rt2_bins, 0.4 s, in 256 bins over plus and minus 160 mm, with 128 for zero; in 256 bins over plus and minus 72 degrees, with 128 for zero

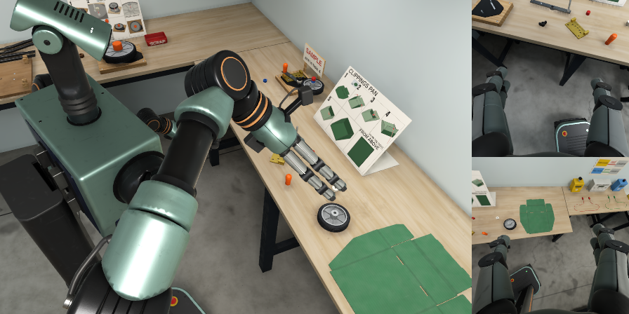R 261 -418 1571, 53 -44 -73, -47 -86 18, 126, tips 0 -75 146, 12 74 147, -12 74 147. L 470 252 1053, 71 -10 -70, -15 -99 -1, 126, tips 0 75 145, 12 -74 147, -12 -74 147. Base. Camera -135 -651 2032, 47 52 -71, 74 -68 0

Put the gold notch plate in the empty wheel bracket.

0 135 131 128 128 129 128 0 128 128 128 128 128 128 128 128 128 133 130 125 128 129 128 0 128 128 128 128 128 128 128 128 128 208 153 109
